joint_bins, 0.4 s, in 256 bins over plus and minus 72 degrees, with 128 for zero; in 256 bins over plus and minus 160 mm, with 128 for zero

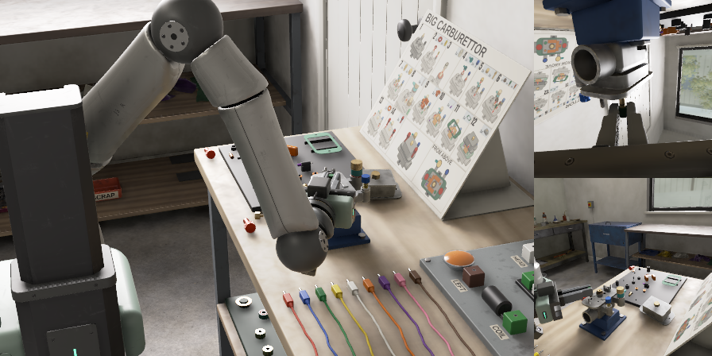R joints 122 36 -2 123 87 92 20, 5 -459 973, 87 -50 0, 50 87 0, 9. Torso joints 462. Camera -1285 -23 1649, 87 -22 -44, -26 -96 -3

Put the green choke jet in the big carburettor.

128 130 128 128 128 128 127 14 128
